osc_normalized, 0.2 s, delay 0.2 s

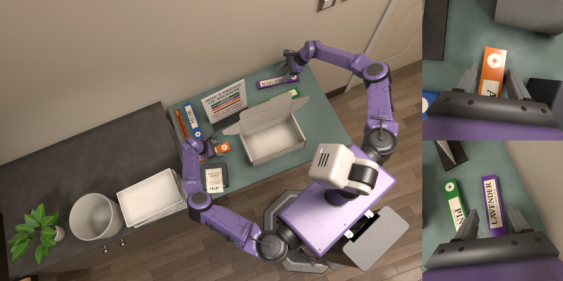R 623 -381 74, 34 53 -78, 84 -54 0, 60. L 564 106 22, -19 -49 -85, -93 37 0, 58. Base. Camera 88 268 1488, 34 -10 -93, -65 -74 -16

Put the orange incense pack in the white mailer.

[0.000, 0.000, 0.000, 0.000, 0.000, 0.000, -0.28, -0.001, 0.002, 0.114, 0.000, 0.000, 0.000, 0.11, 0.000, 0.000, 0.000]
